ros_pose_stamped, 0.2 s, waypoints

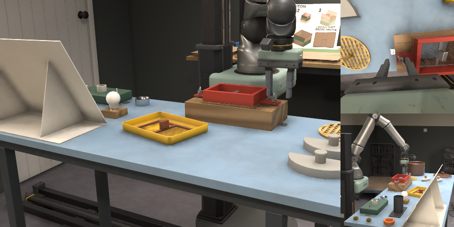R 255 -377 91, 0 0 -100, -100 0 0, 44. Base. Camera 646 -1536 385, -52 81 -28, 84 53 -4
pose: {position: {x: 0.2554, y: -0.3773, z: 0.0912}, orientation: {x: 0.708, y: -0.707, z: 0.001, w: 0.000}}
gripper: {position: 0.0438}
base: {forward: 0.0000, left: 0.0000, turn_left: 0.000}

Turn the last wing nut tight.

pose: {position: {x: 0.2633, y: -0.3623, z: 0.0912}, orientation: {x: 0.708, y: -0.707, z: -0.002, w: -0.001}}
